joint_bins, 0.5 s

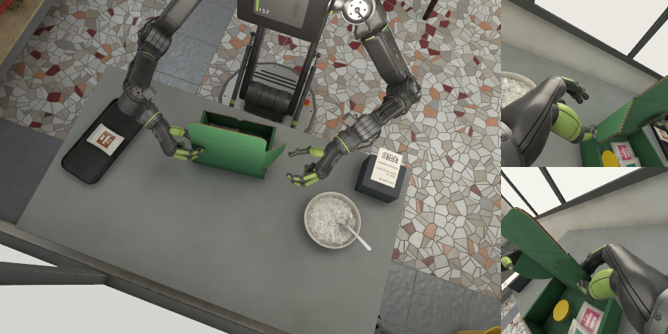R joints 51 28 -29 76 97 -65 23, 574 -75 157, -31 86 -42, 94 34 0, 2, tips 15 40 123, 23 57 125, 7 57 124, -10 43 56, -22 42 51. L joints 27 50 -15 111 70 -47 66, 540 193 168, 22 -88 -42, -97 -24 -1, 50, tips 15 -14 124, 24 -80 125, 7 -80 125, -10 -41 66, -21 -39 60. Torso joints 330. Base. Camera 893 154 1134, -30 -7 -95, -34 94 4

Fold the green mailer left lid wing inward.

128 128 128 129 128 128 129 2 128 128 128 128 128 128 128 128 128 128 128 128 128 128 128 155 111 113 93 168 115 76 133 128 128 128 128 128 128 128 128 128 128 128 128 128 128 128 128 128 128 128
